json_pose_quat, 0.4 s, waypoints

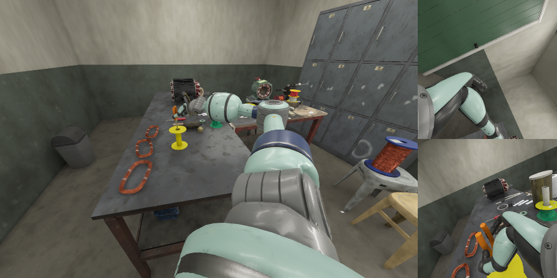R 599 -672 210, 78 27 -56, 33 -94 1, 23, tips 16 21 107, 17 73 107, 6 45 63, -10 43 56. L 470 66 294, 37 -91 17, -93 -36 10, 96, tips 15 12 123, 21 -106 124, 4 -106 125, -13 -107 122. Camera 87 -81 501, 38 -77 -51, -90 -44 1
{"right": {"position": [0.599, -0.672, 0.210], "rotation": [0.075, -0.870, -0.151, -0.463], "gripper": 0.023, "thumb": [0.016, 0.021, 0.107], "index": [0.017, 0.073, 0.107], "middle": [0.006, 0.045, 0.063], "ring": [-0.010, 0.043, 0.056]}, "left": {"position": [0.470, 0.066, 0.294], "rotation": [0.460, 0.553, -0.330, 0.611], "gripper": 0.096, "thumb": [0.015, 0.012, 0.123], "index": [0.021, -0.106, 0.124], "middle": [0.004, -0.106, 0.125], "ring": [-0.013, -0.107, 0.122]}}

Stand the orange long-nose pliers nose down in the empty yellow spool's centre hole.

{"right": {"position": [0.600, -0.672, 0.165], "rotation": [0.071, -0.870, -0.150, -0.464], "gripper": 0.007, "thumb": [0.018, 0.041, 0.100], "index": [0.020, 0.054, 0.099], "middle": [0.006, 0.045, 0.062]}, "left": {"rotation": [0.460, 0.552, -0.331, 0.612]}}
